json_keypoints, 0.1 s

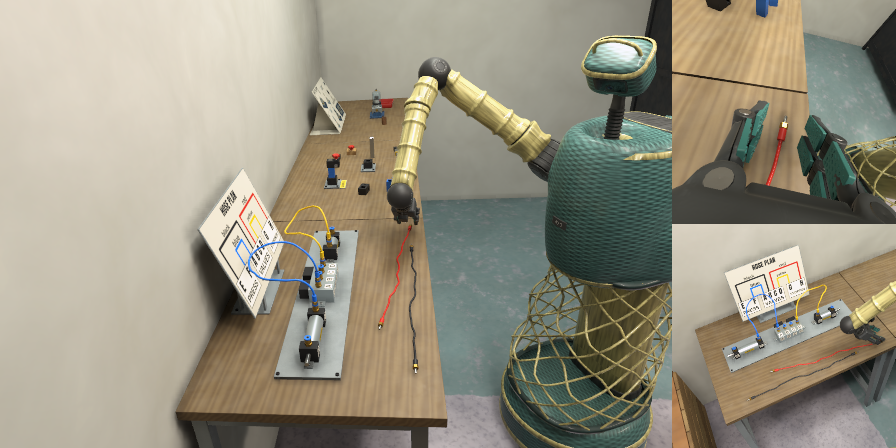R 572 -356 943, -39 -60 -70, -83 55 -1, 50. Base. Camera 1264 1142 1793, -24 -85 -46, -95 30 -8
{"arm": {"points": [618.7, -283.6, 1026.3, 600.8, -375.2, 943.1, 542.2, -336.3, 942.6]}, "base": [0.0, 0.0, 0.000]}

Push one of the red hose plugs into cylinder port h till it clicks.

{"arm": {"points": [616.1, -286.3, 1022.0, 593.2, -374.5, 938.7, 544.6, -342.2, 938.3]}}
